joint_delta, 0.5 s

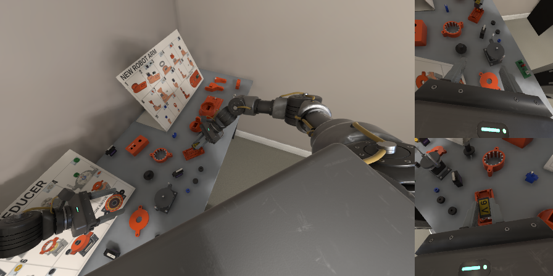R joints 53 42 -77 83 -45 19 -148, 509 -162 66, 0 78 -63, 100 0 0, 25. L joints 16 60 -33 130 -54 -5 -127, 360 198 160, 16 -75 -64, -98 -21 0, 74. Torso joints 779. Base. Camera 115 -32 713, 51 -25 -82, -44 -90 0

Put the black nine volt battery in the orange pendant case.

R495483498497507486504476 L500500500499500501499500
